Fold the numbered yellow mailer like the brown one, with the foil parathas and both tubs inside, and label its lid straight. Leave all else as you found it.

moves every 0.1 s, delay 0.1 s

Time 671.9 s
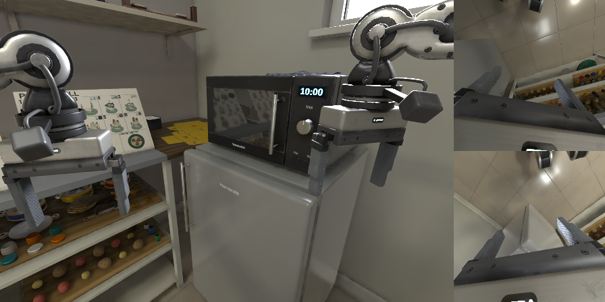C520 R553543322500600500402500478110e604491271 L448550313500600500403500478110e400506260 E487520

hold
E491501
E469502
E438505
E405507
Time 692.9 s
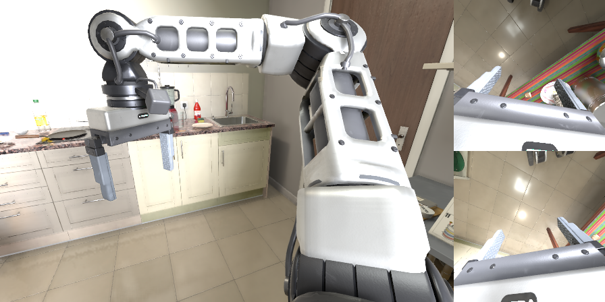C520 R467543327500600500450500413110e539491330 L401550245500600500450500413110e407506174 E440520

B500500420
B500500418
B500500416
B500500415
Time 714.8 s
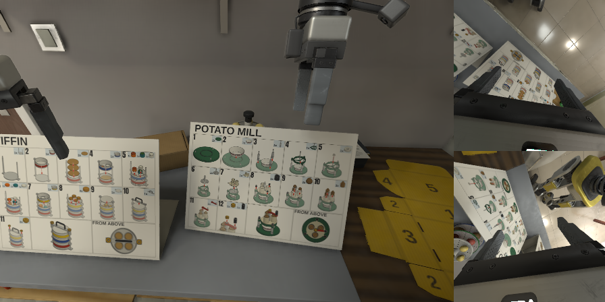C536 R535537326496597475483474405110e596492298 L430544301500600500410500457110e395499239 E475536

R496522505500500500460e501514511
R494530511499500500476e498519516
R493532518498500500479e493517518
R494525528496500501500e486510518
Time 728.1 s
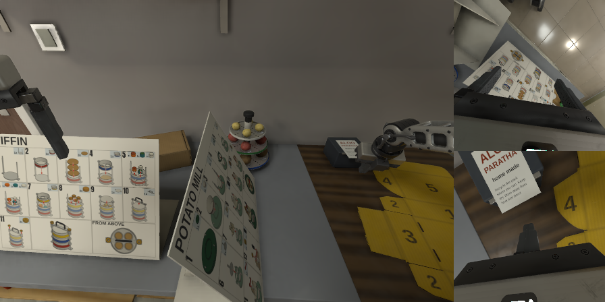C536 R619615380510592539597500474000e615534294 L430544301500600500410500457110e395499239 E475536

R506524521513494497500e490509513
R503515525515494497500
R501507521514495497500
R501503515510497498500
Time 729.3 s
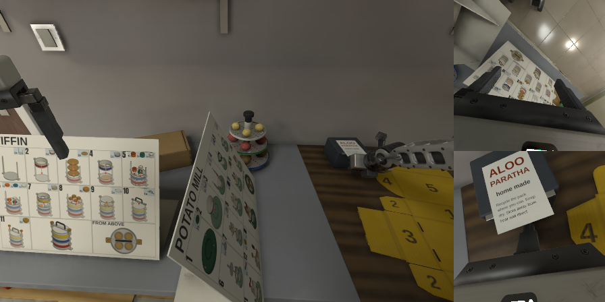C536 R621624393510577563599500484000e609539301 L430544301500600500410500457110e395499239 E475536

R500500506503499500500
R501500506503500500500
R501500506503500499500
R500500506503500499500
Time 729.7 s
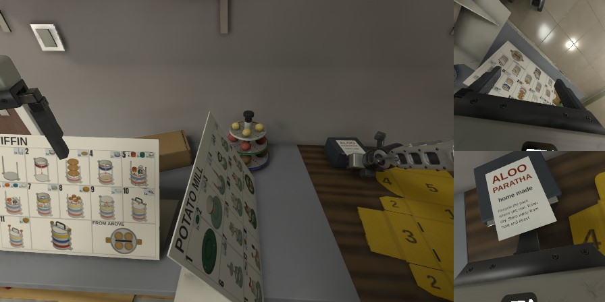C536 R621624396510574566599500485000e608540302 L430544301500600500410500457110e395499239 E475536

R501500507503500500500
R501500506503500500500
R500500507503500500500
R500500508503500499500
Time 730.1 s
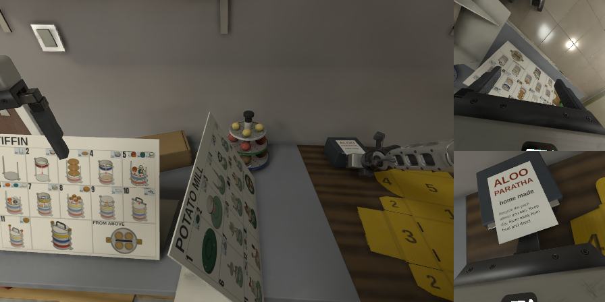C536 R622624398510571570599500485000e607542303 L430544301500600500410500457110e395499239 E475536

R500500509503500499500
R499500509503499500500e498509501
R499501510503499500500e497510500
R500501509503500500500e496509502
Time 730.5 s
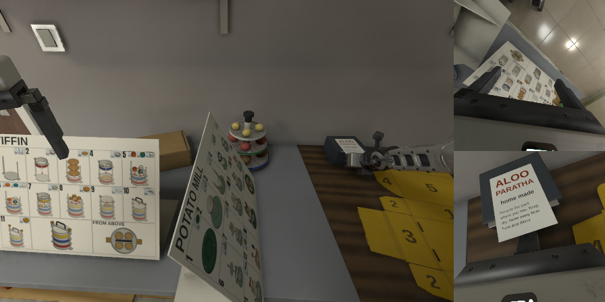C536 R622624401510568573599500486000e606543304 L430544301500600500410500457110e395499239 E475536

R499501509503500500500e496508502
R499501509503500499500e497509501
R499501508503500499500e497508500
Re498506502
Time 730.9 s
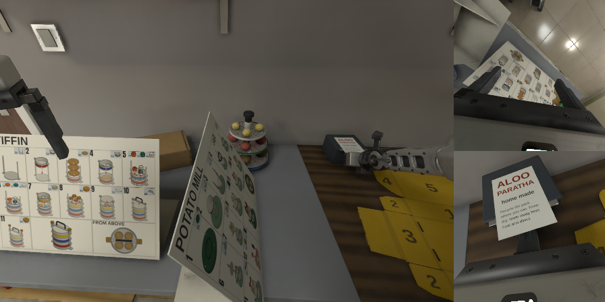C536 R622624404511565575599499486000e605547304 L430544301500600500410500457110e395499239 E475536

R499502503
hold
hold
R500501503499500500500
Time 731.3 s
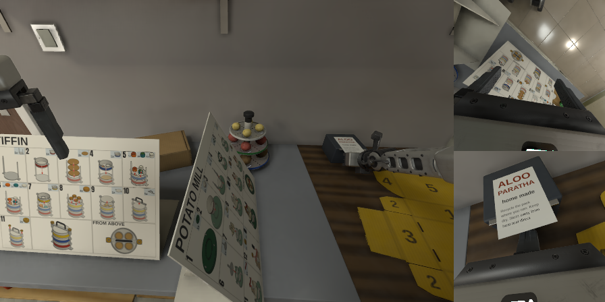C536 R622624404511564576599500486000e604548304 L430544301500600500410500457110e395499239 E475536

R500501505
R500501506499500501500
R500502506498500501500
hold
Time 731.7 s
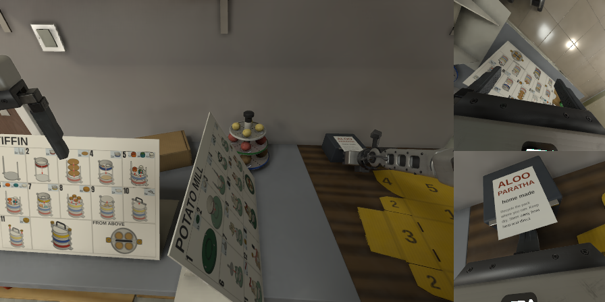C536 R622624406510565575599500486000e604550304 L430544301500600500410500457110e395499239 E475536

hold
hold
R499501492496502500500
R499501481492504501500
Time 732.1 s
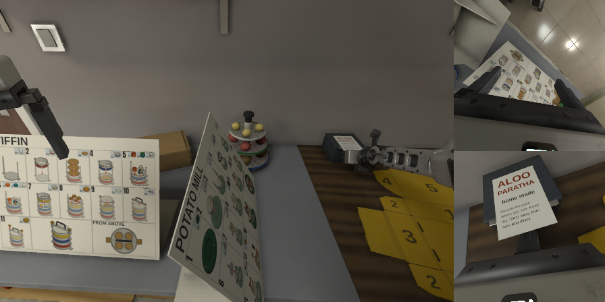C536 R622624406510566574599500486000e603551305 L430544301500600500410500457110e395499239 E475536

R502500474491505502515
R508498472491507502500
R516494472491510502536
R525493474492513502500
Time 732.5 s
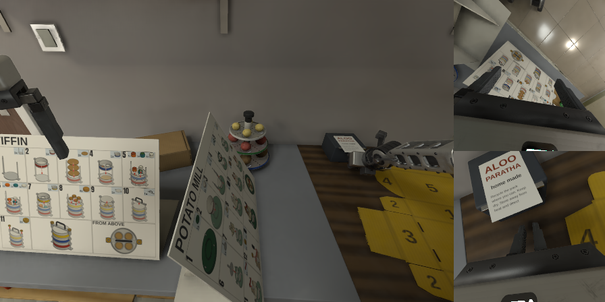C536 R624623395515575564597500477029e608543301 L430544301500600500410500457110e395499239 E475536

R531494477494514502522
R535497480497514502500
R536499484500514500522
R538501486501514499500
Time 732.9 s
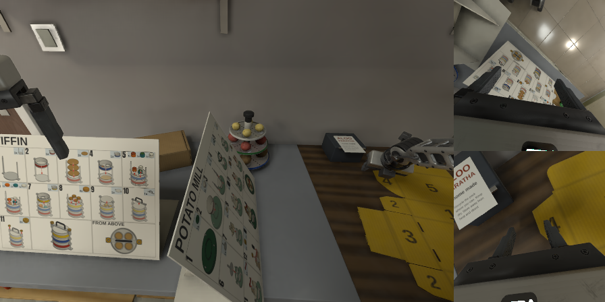C536 R638621385525580554590500457072e613539296 L430544301500600500410500457110e395499239 E475536

R537503487501514499500
R531506491501510499500
R520512496
R511512499
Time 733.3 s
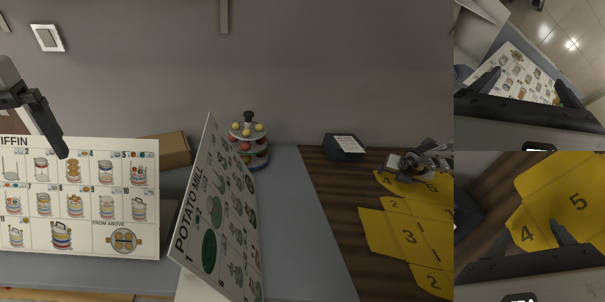C536 R652623381535579550582500443080e613540295 L430544301500600500410500457110e395499239 E475536

R504509500
R501506500
R500506500
R500505500500500500500
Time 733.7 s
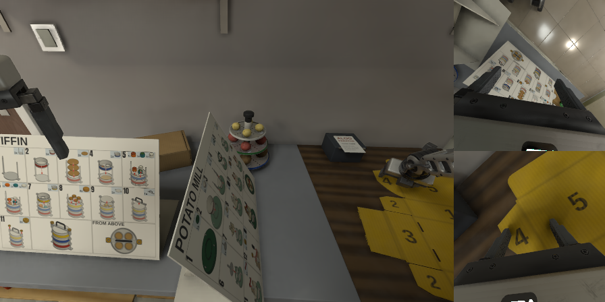C536 R654627381535579551582500443080e611543298 L430544301500600500410500457110e395499239 E475536

hold
hold
R491506496497497502500
R482506492495494504500
R475506488493492505500
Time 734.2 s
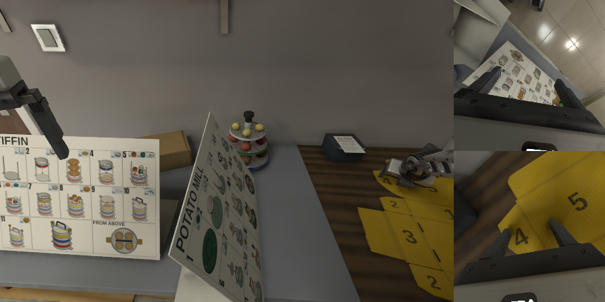C536 R654627380535579551583500444080e612543297 L430544301500600500410500457110e395499239 E475536

R473506487492492505500
R473506487492492505500
R474506486492491504500
R474506485492491504500
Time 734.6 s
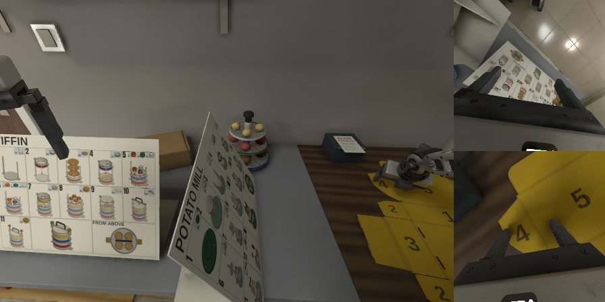C536 R645627376526585547588500452080e615539293 L430544301500600500410500457110e395499239 E475536

R476506485492492504500
R483506490494495503500
hold
R494506498
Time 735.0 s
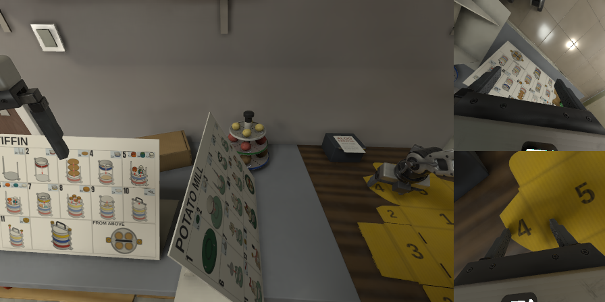C536 R638627371518589542592500461080e617537290 L430544301500600500410500457110e395499239 E475536

hold
hold
R497498499
R501492500
R513492502
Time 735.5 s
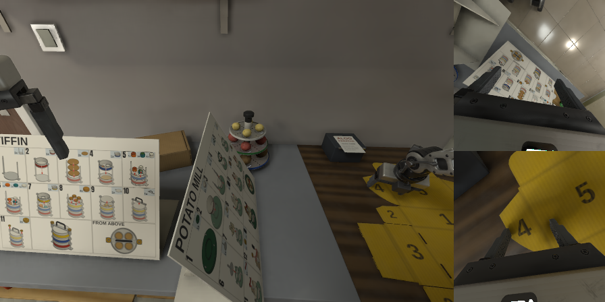C536 R637627371518590541592500461080e617537290 L430544301500600500410500457110e395499239 E475536

R524497501500502500500
R528500502500503500500
R527501502500502500500
R517506501500501500500
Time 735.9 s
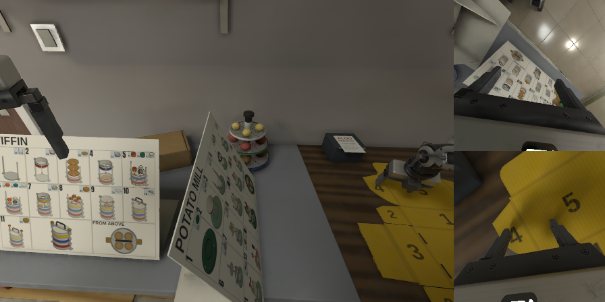C536 R646625371518590540591500459080e616538291 L430544301500600500410500457110e395499239 E475536

R506511500
R500512500
R499512500
R493512497499498500500
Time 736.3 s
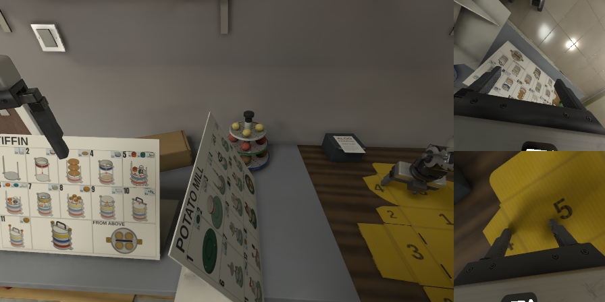C536 R651627372519589541591500458080e615541294 L431544301500600500410500457110e395499239 E475536

R485512493499496501500
R475513490498494501500
R466513490496493502500
R460513494
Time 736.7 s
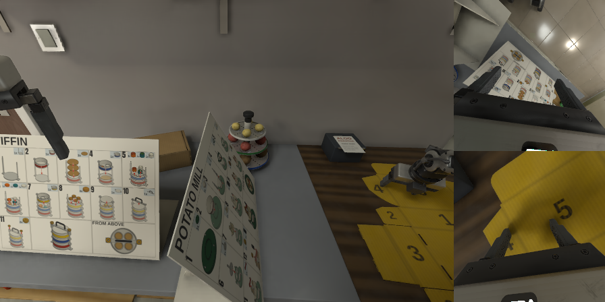C536 R648627371519588544592500460079e616539291 L430544301500600500410500457110e395499239 E475536

R458513498496496502500
R456513500
R457513501
R459513503
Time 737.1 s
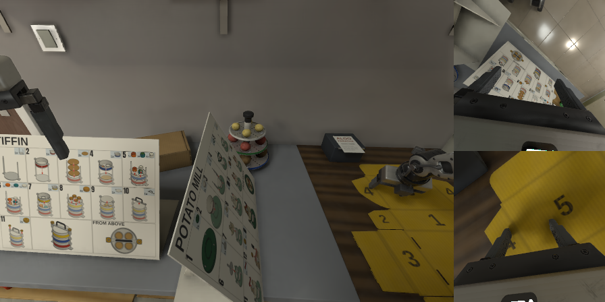C536 R637627369517589543593500463078e618536289 L430544301500600500410500457110e395499240 E475536

R463513503
R473513502
hold
hold
